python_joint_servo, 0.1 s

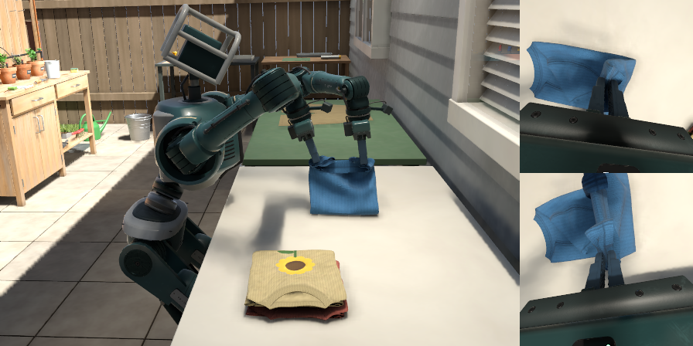R joints 128 24 -102 118 -78 78 -88, 383 -39 955, 34 0 -94, 0 -100 0, 7. L joints 113 1 -100 65 -73 88 62, 522 -41 950, 13 0 -99, -1 -100 0, 8. Torso joints 248. Base. Camera 349 -1569 1387, -8 95 -30, 100 8 -3
right.servo_j([2.229, 0.411, -1.775, 2.064, -1.357, 1.368, -1.540])
right.gripper.move(0.007)
left.servo_j([1.964, 0.019, -1.737, 1.132, -1.270, 1.541, 1.080])
left.gripper.move(0.008)
torso.move(0.248)
base.move(0.000, 0.000, 0.000)

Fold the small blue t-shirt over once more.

right.servo_j([2.227, 0.392, -1.777, 2.055, -1.359, 1.371, -1.533])
left.servo_j([1.959, 0.039, -1.736, 1.152, -1.270, 1.531, 1.082])
